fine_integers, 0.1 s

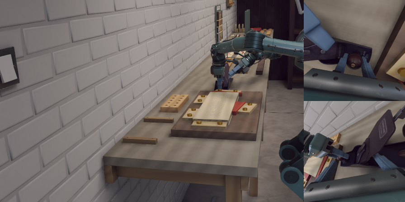R 497 -51 72, 70 51 -51, 30 -85 -43, 110. L 529 47 38, -1 -18 -98, -2 98 -18, 39. Base. Camera 248 2028 523, 31 -91 -27, -95 -30 -6
49690,-5058,7211,-23359,-1186,-11222,11000,52873,4674,3760,253,-31201,2901,3927,0,0,0

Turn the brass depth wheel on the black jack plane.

49003,-5919,7708,-23210,-1298,-11217,10999,52891,4719,3710,268,-31173,2862,18,5,9,-2
